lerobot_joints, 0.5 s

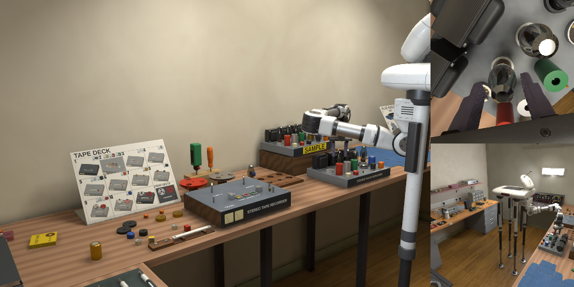R joints -37 99 86 113 -100 -90 -35, 666 -154 131, 1 0 -100, -66 -75 0, 47. Torso joints 604. Base. Camera -560 1444 610, 81 -55 -21, -57 -82 -3
{"j1.pos": -37.5, "j2.pos": 99.4, "j3.pos": 85.6, "j4.pos": 112.9, "j5.pos": -100.1, "j6.pos": -90.1, "j7.pos": -34.8, "grip.pos": 43, "t1.pos": 604.0, "forward.pos": 0.0, "left.pos": 0.0, "turn_left.pos": 0.0}

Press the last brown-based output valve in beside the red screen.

{"j1.pos": -42.1, "j2.pos": 104.2, "j3.pos": 76.4, "j4.pos": 105.4, "j5.pos": -107.7, "j6.pos": -98.6, "j7.pos": -19.2, "grip.pos": 46, "t1.pos": 603.1, "forward.pos": 0.1, "left.pos": -0.1, "turn_left.pos": 0.0}
